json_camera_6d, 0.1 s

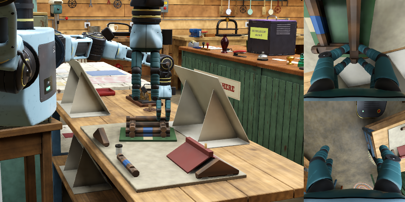R -13 -27 968, -1 98 20, 0 -20 98, 112, tips 19 -66 131, 19 66 131, -19 66 131, -19 -66 131. L 45 65 1874, -1 98 18, -2 -19 98, 15, tips 19 15 130, 19 -17 130, -19 -16 131, -19 16 130. Base. Camera 516, 1 -98 -20
{"right": {"position": [-0.013, -0.027, 0.968], "rotation": [-1.000, -0.011, -0.006, -0.004, -0.200, 0.980], "gripper": 0.112, "thumb": [0.019, -0.066, 0.131], "index": [0.019, 0.066, 0.131], "middle": [-0.019, 0.066, 0.131], "ring": [-0.019, -0.066, 0.131]}, "left": {"position": [0.045, 0.065, 1.874], "rotation": [-1.000, -0.005, -0.021, -0.020, -0.185, 0.983], "gripper": 0.015, "thumb": [0.019, 0.015, 0.130], "index": [0.019, -0.017, 0.130], "middle": [-0.019, -0.016, 0.131], "ring": [-0.019, 0.016, 0.130]}, "base": [0.000, 0.000, 0.000]}

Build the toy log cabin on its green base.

{"right": {"position": [-0.013, -0.027, 0.968], "rotation": [-1.000, -0.010, -0.006, -0.004, -0.201, 0.980], "gripper": 0.112, "thumb": [0.019, -0.066, 0.131], "index": [0.019, 0.066, 0.131], "middle": [-0.019, 0.066, 0.131], "ring": [-0.019, -0.066, 0.131]}, "left": {"position": [0.045, 0.070, 1.875], "rotation": [-1.000, -0.005, -0.022, -0.020, -0.185, 0.983], "gripper": 0.000, "thumb": [0.019, -0.004, 0.121], "index": [0.019, 0.014, 0.113], "middle": [-0.019, 0.015, 0.112], "ring": [-0.019, -0.015, 0.113]}, "base": [0.000, 0.000, 0.000]}
